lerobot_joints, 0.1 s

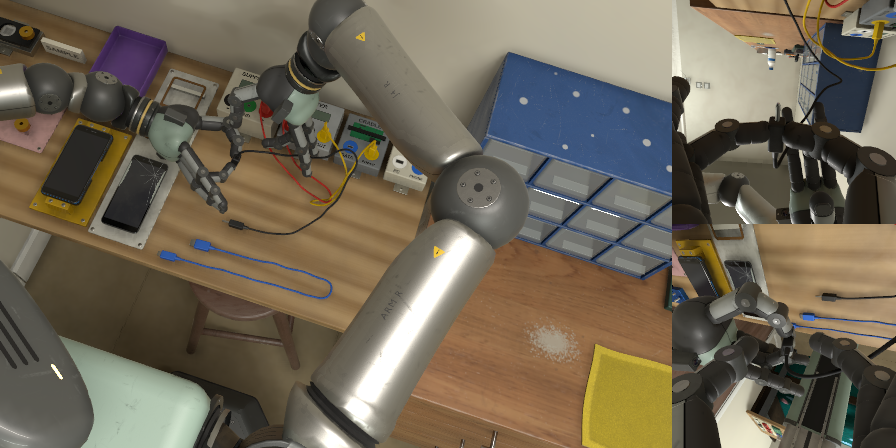R joints 105 22 -106 80 -66 41 -115, 557 -23 214, -25 42 -87, -6 -90 -42, 40, tips 0 -30 145, 23 103 129, 0 28 146, -23 103 129. L joints 67 49 -90 101 -16 31 -32, 523 -10 165, 0 -97 -26, 100 0 -1, 7, tips 0 8 128, 23 -78 145, 0 -17 129, -23 -89 140. Torso joints 742. Base. Camera 76 -232 1126, 38 4 -92, 31 -95 9
{"right_j1.pos": 105.4, "right_j2.pos": 22.3, "right_j3.pos": -106.2, "right_j4.pos": 79.6, "right_j5.pos": -65.7, "right_j6.pos": 41.4, "right_j7.pos": -115.3, "right_grip.pos": 32, "right_thumb_x.pos": 0.0, "right_thumb_y.pos": -30.0, "right_thumb_z.pos": 144.7, "right_index_x.pos": 23.0, "right_index_y.pos": 102.7, "right_index_z.pos": 129.2, "right_middle_x.pos": 0.0, "right_middle_y.pos": 28.2, "right_middle_z.pos": 146.5, "right_ring_x.pos": -23.0, "right_ring_y.pos": 102.5, "right_ring_z.pos": 128.9, "left_j1.pos": 67.4, "left_j2.pos": 48.7, "left_j3.pos": -89.9, "left_j4.pos": 100.6, "left_j5.pos": -16.4, "left_j6.pos": 31.3, "left_j7.pos": -31.5, "left_grip.pos": 5, "left_thumb_x.pos": 0.0, "left_thumb_y.pos": 7.5, "left_thumb_z.pos": 128.2, "left_index_x.pos": 23.0, "left_index_y.pos": -78.0, "left_index_z.pos": 144.7, "left_middle_x.pos": 0.0, "left_middle_y.pos": -16.8, "left_middle_z.pos": 128.9, "left_ring_x.pos": -23.0, "left_ring_y.pos": -89.1, "left_ring_z.pos": 140.0, "t1.pos": 742.5, "forward.pos": 0.0, "left.pos": 0.0, "turn_left.pos": 0.0}

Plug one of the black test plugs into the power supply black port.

{"right_j1.pos": 105.4, "right_j2.pos": 22.3, "right_j3.pos": -106.2, "right_j4.pos": 79.6, "right_j5.pos": -65.7, "right_j6.pos": 41.4, "right_j7.pos": -115.3, "right_grip.pos": 32, "right_thumb_x.pos": 0.0, "right_thumb_y.pos": -30.4, "right_thumb_z.pos": 144.8, "right_index_x.pos": 23.0, "right_index_y.pos": 102.0, "right_index_z.pos": 129.7, "right_middle_x.pos": 0.0, "right_middle_y.pos": 28.8, "right_middle_z.pos": 146.6, "right_ring_x.pos": -23.0, "right_ring_y.pos": 102.0, "right_ring_z.pos": 129.4, "left_j1.pos": 67.4, "left_j2.pos": 48.7, "left_j3.pos": -89.9, "left_j4.pos": 100.7, "left_j5.pos": -16.4, "left_j6.pos": 31.4, "left_j7.pos": -31.5, "left_grip.pos": 0, "left_thumb_x.pos": 0.0, "left_thumb_y.pos": -3.3, "left_thumb_z.pos": 121.0, "left_index_x.pos": 23.0, "left_index_y.pos": -77.6, "left_index_z.pos": 144.9, "left_middle_x.pos": 0.0, "left_middle_y.pos": 0.1, "left_middle_z.pos": 120.2, "left_ring_x.pos": -23.0, "left_ring_y.pos": -89.2, "left_ring_z.pos": 140.0, "t1.pos": 742.5, "forward.pos": 0.0, "left.pos": -0.1, "turn_left.pos": 0.0}
